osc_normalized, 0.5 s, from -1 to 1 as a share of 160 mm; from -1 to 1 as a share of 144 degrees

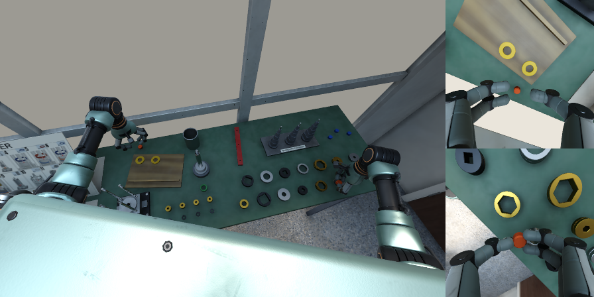R 460 -434 50, 0 0 -100, 97 -22 0, 12, tips 0 -17 130, 12 13 131, -12 12 131. L 466 462 108, -1 0 -100, -72 69 0, 29, tips 0 24 130, 12 -22 131, -12 -23 131. Base. Camera 120 11 788, 50 8 -86, 17 -99 0

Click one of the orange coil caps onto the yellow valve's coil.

[0.000, 0.000, 0.000, 0.000, 0.000, 0.000, 1.00, 0.000, 0.000, 0.000, 0.000, 0.000, 0.000, 0.000, 0.000, 0.000, 0.218, 0.225, -0.345, 0.000, 0.000, 0.000, 0.54, 0.000, 0.000, 0.000, 0.000, 0.000, 0.000, 0.000, 0.000, 0.000, 0.000, 0.000, 0.000]
